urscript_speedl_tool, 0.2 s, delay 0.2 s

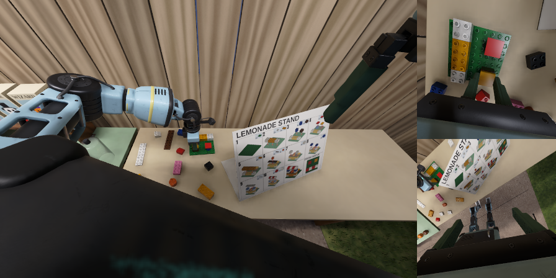R 223 124 122, 0 100 0, 94 0 -34, 110. L -66 551 396, 0 100 0, 9 0 -100, 31. Base. Head 20 52. Camera 1376, 0 79 62, 100 0 0

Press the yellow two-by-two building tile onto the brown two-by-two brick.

speedl(in_tool([0.000, 0.000, 0.000, 0.00, 0.00, 0.00]), a=5) # right
rq_move(0) # right
speedl(in_tool([0.000, 0.000, 0.014, 0.00, 0.00, 0.00]), a=5) # left
rq_move(255) # left
set_base([0.000, 0.000, 0.00])
set_head([0.00, 0.00])
